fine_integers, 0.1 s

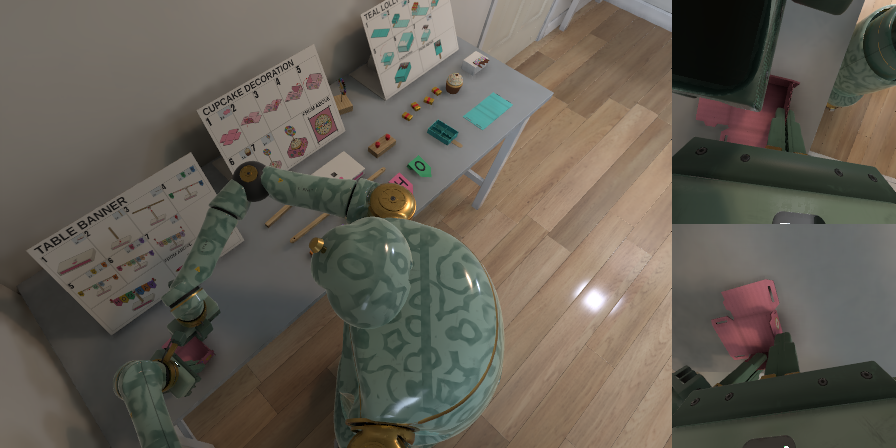R 536 -7 48, 7 11 -99, -56 -82 -13, 0. L 533 64 27, -23 -35 -91, -83 56 -1, 1. Base. Camera 179 264 1096, 4 -51 -86, -100 -9 0
53628,-709,4756,-28794,8910,-532,0,53282,6383,2739,12920,-24253,2913,117,0,0,0

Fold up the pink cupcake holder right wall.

53414,-1033,4891,-28766,8872,-540,0,53168,6206,2581,12843,-24262,2896,0,7,7,4
